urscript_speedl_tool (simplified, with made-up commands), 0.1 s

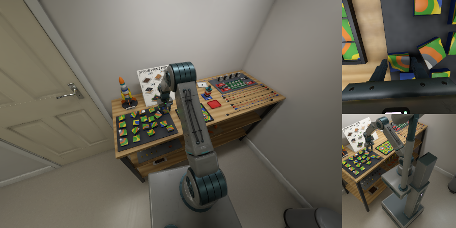R -43 684 628, 1 100 0, -93 1 -37, 55. Base. Camera 715, 0 75 66, 100 0 0

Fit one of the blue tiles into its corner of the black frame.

speedl(in_tool([0.000, 0.000, 0.000, 0.00, 0.00, 0.00]), a=5)
rq_move(221)
set_base([0.000, 0.000, 0.00])
